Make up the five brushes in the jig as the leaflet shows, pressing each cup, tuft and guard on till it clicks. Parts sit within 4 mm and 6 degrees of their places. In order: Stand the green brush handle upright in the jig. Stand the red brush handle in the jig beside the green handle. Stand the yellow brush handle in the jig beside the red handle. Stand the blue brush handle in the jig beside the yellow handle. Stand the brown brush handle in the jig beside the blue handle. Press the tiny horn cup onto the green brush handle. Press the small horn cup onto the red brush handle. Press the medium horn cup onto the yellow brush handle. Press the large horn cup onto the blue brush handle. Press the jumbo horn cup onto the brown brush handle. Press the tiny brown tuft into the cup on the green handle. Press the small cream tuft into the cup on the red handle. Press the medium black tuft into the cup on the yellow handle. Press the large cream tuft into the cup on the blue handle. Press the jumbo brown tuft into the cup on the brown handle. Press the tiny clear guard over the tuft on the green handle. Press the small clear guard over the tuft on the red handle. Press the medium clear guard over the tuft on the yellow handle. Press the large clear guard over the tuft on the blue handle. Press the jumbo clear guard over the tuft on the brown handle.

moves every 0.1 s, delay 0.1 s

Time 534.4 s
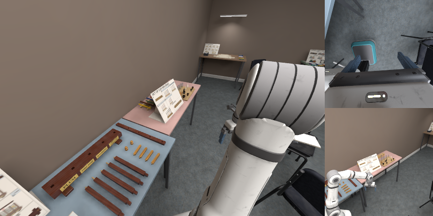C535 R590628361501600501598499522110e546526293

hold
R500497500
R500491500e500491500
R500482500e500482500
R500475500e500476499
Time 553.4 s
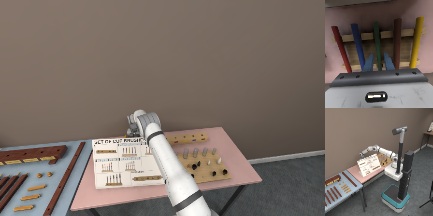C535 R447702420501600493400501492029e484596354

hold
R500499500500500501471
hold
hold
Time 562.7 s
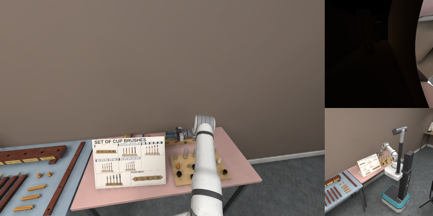C535 R506681421400508496504500400021e552606365

hold
hold
hold
R511495500500500500510
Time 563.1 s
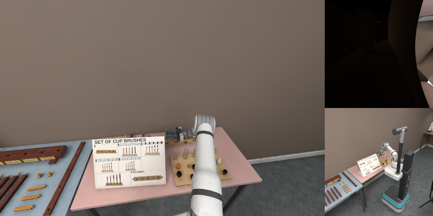C535 R506681421400509496504500400021e552606366

R522491498500499500500
R525489485500493498500
R519491469501485496500
R508494452502476492500
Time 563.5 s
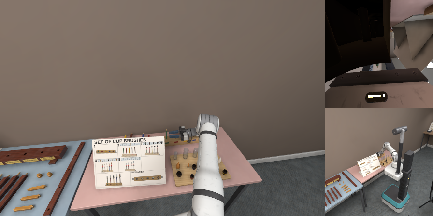C535 R514678418401511490510500400031e555604364

R502497442503469490500
R499497440504464490500
R501497445506463490500
R504496454507463491500
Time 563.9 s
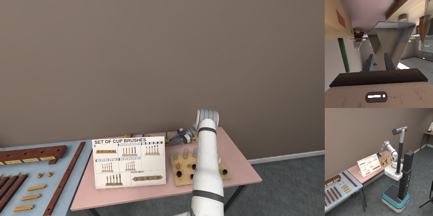C535 R515677393419526447555501416031e550593363

R507495462508463491500
R509495471509463493500
R510494480510463494500
R512493488511463496500
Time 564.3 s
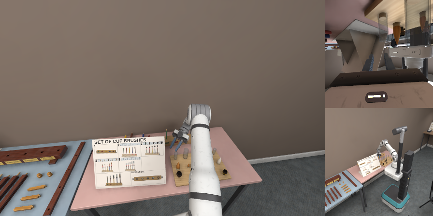C535 R518675382451540422585502448031e542588363

R514492495511463497500
R515492502512463498500
R516492509512464500500
R514491515511464502500
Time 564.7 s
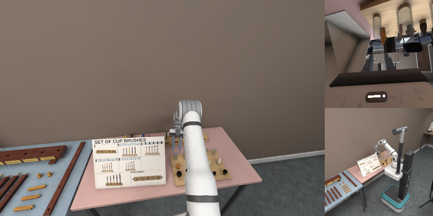C535 R525672381500556417600503502031e528579360

R513492518511464503500
R508493520511463504500
R503495521511464505500
R496498522509464507500
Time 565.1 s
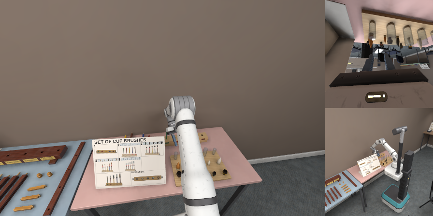C535 R529669389534568435586504550031e519572355

R491500522508464508500
R488502521508464509500
R486503518508465511500
R484504517506466513500
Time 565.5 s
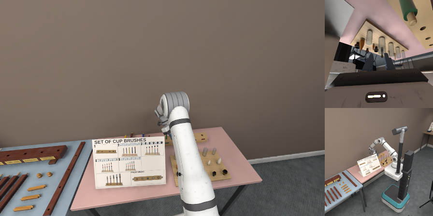C535 R525670397550578461556506583031e513567351

R480505517504466513500
R477506517502465513500
R474507516501465514500
R472508515499465514500
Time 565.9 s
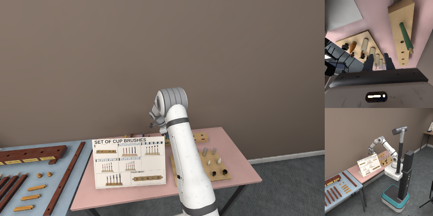C535 R516672404547588489509508599031e509560345

R469509514498466513500
R468509513496466513500
R469509511494466513500
R472508509493465512500
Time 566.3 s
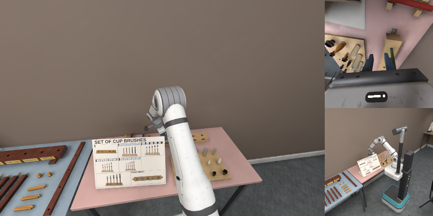C535 R502676410529596504455510589031e506558342

R473508509492465511500
R473508508490465509500
R473508507489465508500
R471509507488465507500
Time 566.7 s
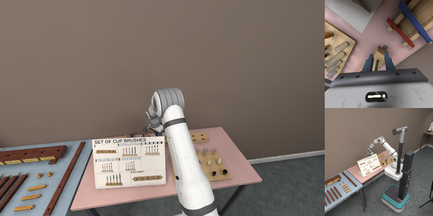C535 R491679413515599502417512555031e505561345

R470509508488465506500
R471511509487465504500
R474512508488467502500
R476514509491475501500
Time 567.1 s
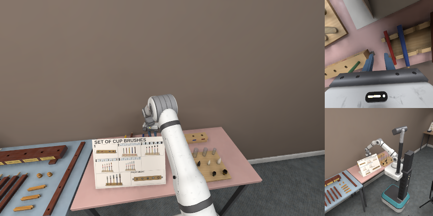C535 R481683416511599492402513514031e501569349

R478516510494484501500
R485517509497492500500
R492515507
R498509504
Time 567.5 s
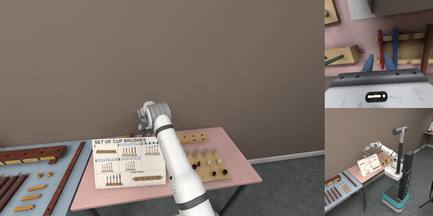C535 R473690420514598487401513492031e495583355

R500503501
hold
hold
hold
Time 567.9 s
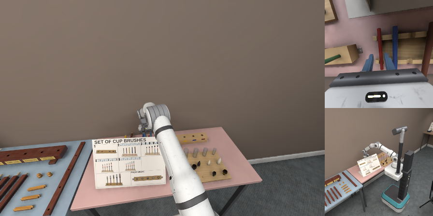C535 R473691420514598487401513492031e495584355

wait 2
R500509501
R499519501
R499525501
R499523500
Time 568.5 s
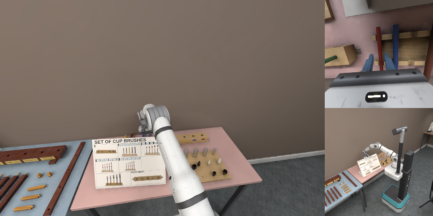C535 R473695420514598487401513493031e495587356

R500517500
R500511500
hold
hold
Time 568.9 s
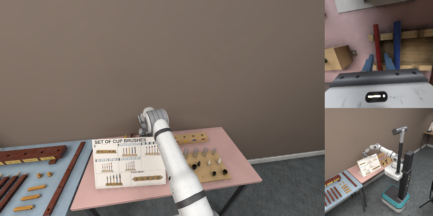C535 R473702421514598487401513492031e494592358

R500500499500500501469
hold
R501500500
hold
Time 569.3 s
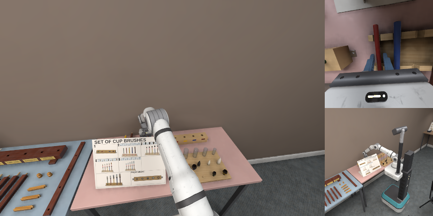C535 R473702421513598487401512493020e494592358

hold
hold
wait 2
R501487498
R502475496500501500500
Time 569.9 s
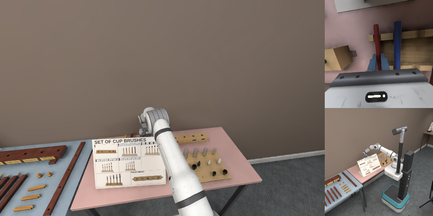C535 R473702421513598487401512492012e494592358

R506466492501504500500
R511468488502508500500
R512474488506518499500
R511481490509528499500
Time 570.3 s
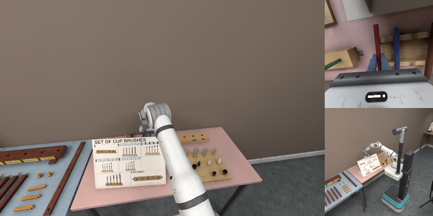C535 R475691418512599488401512498012e497581354

R511486491511534498500
R512486491511535497500
R514486489510535495500
R516486487510535493500
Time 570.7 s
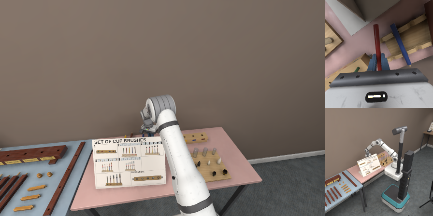C535 R480684414511599497410511542012e500568348

R517487487509535492500
R517486487509535491500
R518487487507536490500
R518488487506536489500
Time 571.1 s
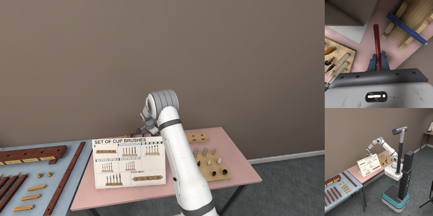C535 R487678408522597503447509584012e501559342

R518489487505536489500
R518489487504535488500
R518489487502535487500
R518490488500535487500
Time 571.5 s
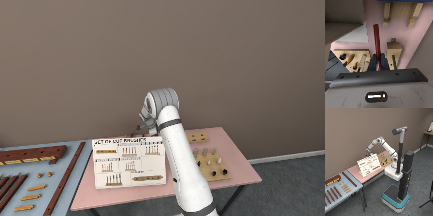C535 R494674404535594497489508599012e500559341

R517491489499536488500
R516491489498536488500
R515491489496535489500
R514492489494535489500
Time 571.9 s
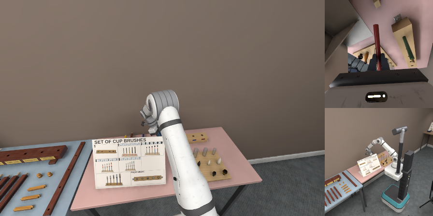C535 R501670399543587476539506592012e501563345

R514493490493535490500
R513493491492535491500
R512493492491535492500
R512494493490535493500
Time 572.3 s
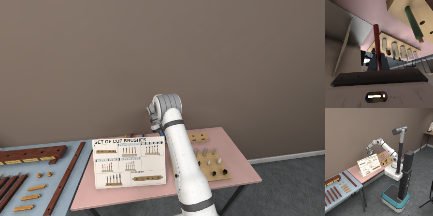C535 R507667394534576445582504557012e509572353

R511495495489535495500
R510495496488535496500
R509495498488535498500
R508496499488536499500
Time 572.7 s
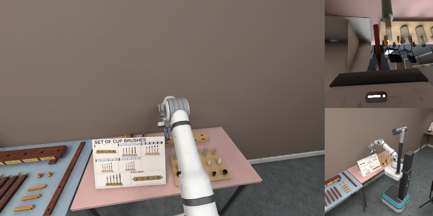C535 R511665393510566426599503516012e517578358

R508496501488536501500
R508497503488535502500
R508497506489535504500
R508498507489535505500
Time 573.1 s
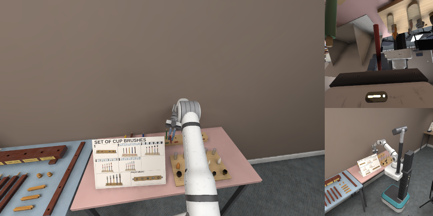C535 R514663393466551421592501461012e535584362

R510499509490536506500
R512499512491536507500
R517500515492535509500
R521501518493535510500
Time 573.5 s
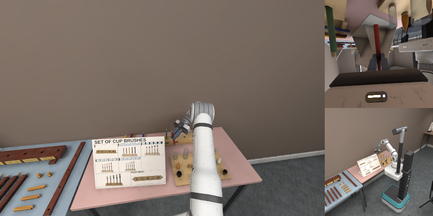C535 R518663397431538439566500425012e546584361

R522502518495535511500
R522502517496535510500
R522503515498530509500
R523505514499523507500
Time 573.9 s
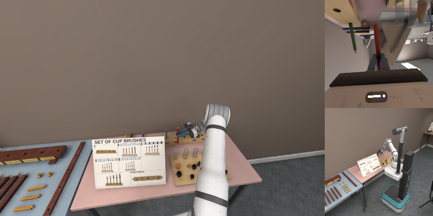C535 R526664404405522477524500403012e561585357

R521509509500513504500
R518510504
R510507501
hold
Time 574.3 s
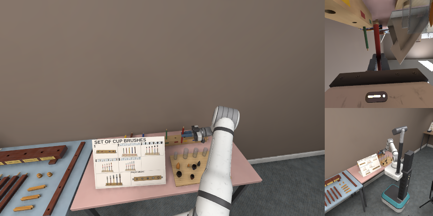C535 R536667408401515498502500400012e569588355

R500500500
hold
hold
hold
hold
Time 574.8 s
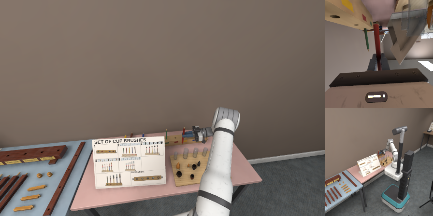C535 R536668408401515498502500400012e569588355

R494499508
R487498518
R479498528
R477499532
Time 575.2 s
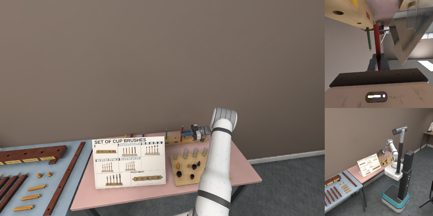C535 R533667413401515497503500400012e568589356

R480501529
R484503523
R491505512
R497507504
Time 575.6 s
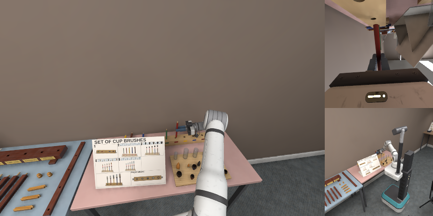C535 R525668424401515497503500400012e561596361

R501507500
R501507500
R500508500
R500508499
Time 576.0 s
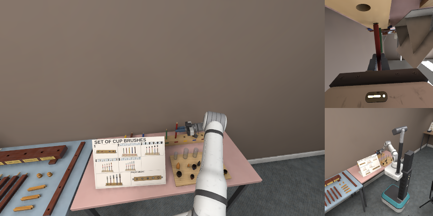C535 R525671424401515498502500400012e562599362

hold
hold
R499506500
hold
hold
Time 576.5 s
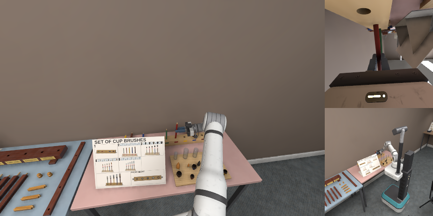C535 R525671424401514498502501400012e562599362

R501495500
R501490500
R500492500
R499498500
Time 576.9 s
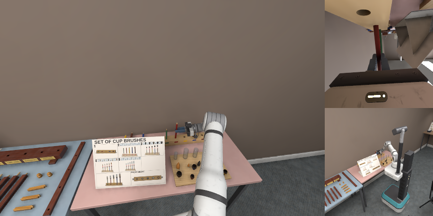C535 R525671424401515498502500400012e562599362

R498502500
R499504500
R500505500
R500505499
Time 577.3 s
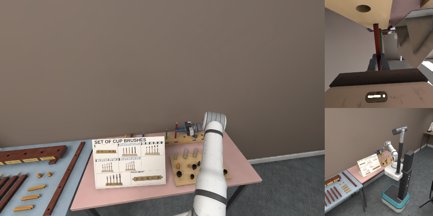C535 R524671424401515498502500400012e561599362

hold
hold
R500499500
hold
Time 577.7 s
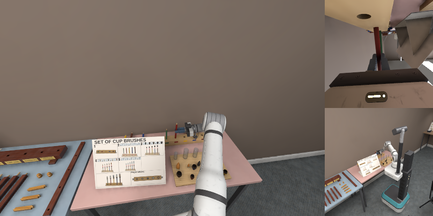C535 R524672424401515498502500400012e561600362

hold
R500506500
R500512500
R500517500
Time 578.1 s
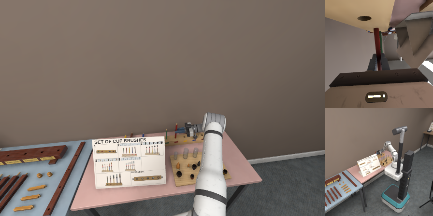C535 R524675424401515498502500400012e561602362

R500518500
R500516499
R500513499
R500508500
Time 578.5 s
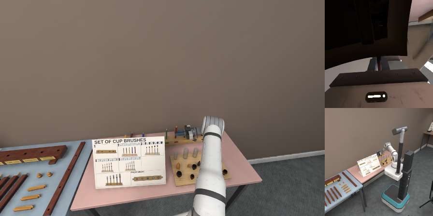C535 R524681424401515498502500400012e562607363

R500505500
R500503500
R500501499500500500511
hold
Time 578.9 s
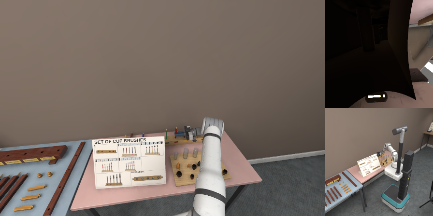C535 R524682424401515498502500400012e562608363

R500501500
hold
hold
hold
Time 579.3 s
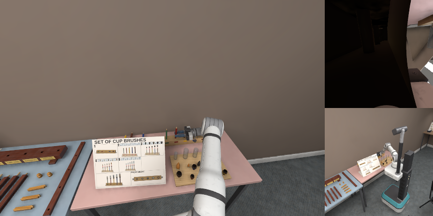C535 R524683424401515498502500400023e562608363

hold
hold
R511494500500500500510
R522489498500499500500
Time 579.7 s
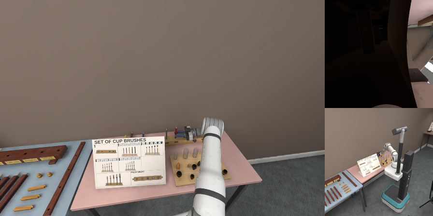C535 R524683424401515498502500400023e562608363

R528485487500493498500
R524486474500486495500
R516487462502476491500
R511489455503468489500
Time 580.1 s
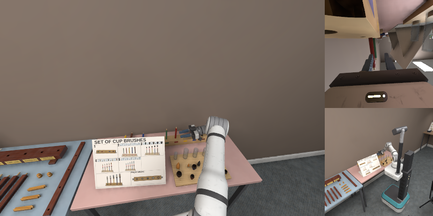C535 R535677415404522481520500402033e566604361

R506491456504464488500
R504492461505463488500
R502492466507463489500
R500492471508463490500
